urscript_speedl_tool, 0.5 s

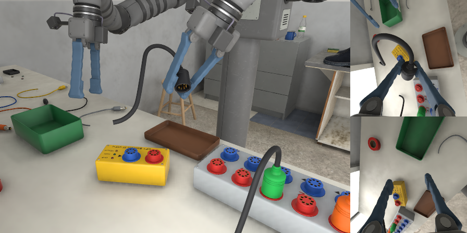R -218 206 590, -7 97 -24, 9 25 96, 95. L 4 175 517, -51 86 -1, 77 47 44, 24. Camera 364, 0 43 91, 100 0 0

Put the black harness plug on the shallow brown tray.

speedl(in_tool([0.043, 0.033, -0.031, 0.00, 0.00, 0.00]), a=5) # right
rq_move(59) # right
speedl(in_tool([0.032, 0.039, 0.011, -0.16, -0.19, 0.65]), a=5) # left
rq_move(254) # left
